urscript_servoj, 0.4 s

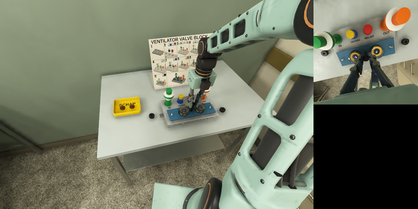R joints 23 20 31 111 -13 52 -6, 467 21 111, 0 0 -100, 35 -94 0, 21. Torso joints 327. Base. Camera -2 145 611, 65 8 -75, 13 -99 0
servoj([0.4003, 0.3559, 0.5356, 1.9329, -0.2284, 0.9156, -0.1064])
rq_move(217)
set_torso([0.327])
set_base([0.000, 0.000, 0.0000])

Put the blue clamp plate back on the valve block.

servoj([0.3994, 0.3571, 0.5340, 1.9386, -0.2304, 0.9075, -0.1043])
rq_move(192)
set_base([0.000, 0.000, 0.0002])
